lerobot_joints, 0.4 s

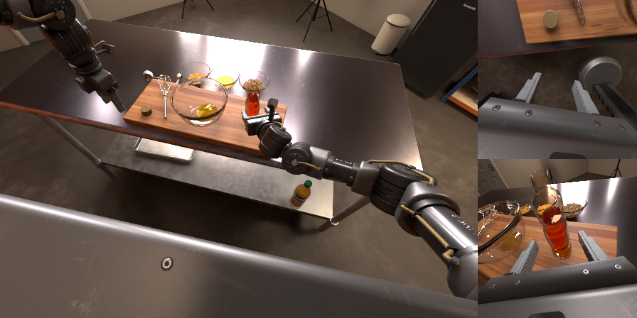R joints 52 10 -89 84 20 -49 -121, 651 66 113, 84 38 -37, 42 -91 0, 76. L joints 109 56 -123 86 -74 11 96, 518 506 192, 0 0 -100, -38 -93 0, 60. Torso joints 878. Camera 117 14 669, 51 11 -86, 21 -98 0
{"right_j1.pos": 51.6, "right_j2.pos": 10.4, "right_j3.pos": -89.3, "right_j4.pos": 84.2, "right_j5.pos": 20.0, "right_j6.pos": -48.6, "right_j7.pos": -121.5, "right_grip.pos": 69, "left_j1.pos": 108.9, "left_j2.pos": 56.4, "left_j3.pos": -122.5, "left_j4.pos": 86.3, "left_j5.pos": -74.1, "left_j6.pos": 11.3, "left_j7.pos": 96.3, "left_grip.pos": 54, "t1.pos": 878.4}

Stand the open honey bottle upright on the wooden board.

{"right_j1.pos": 53.8, "right_j2.pos": 15.6, "right_j3.pos": -89.9, "right_j4.pos": 101.2, "right_j5.pos": 23.6, "right_j6.pos": -60.3, "right_j7.pos": -125.5, "right_grip.pos": 69, "left_j1.pos": 108.9, "left_j2.pos": 56.4, "left_j3.pos": -122.5, "left_j4.pos": 86.2, "left_j5.pos": -74.1, "left_j6.pos": 11.3, "left_j7.pos": 96.2, "left_grip.pos": 54, "t1.pos": 878.3}
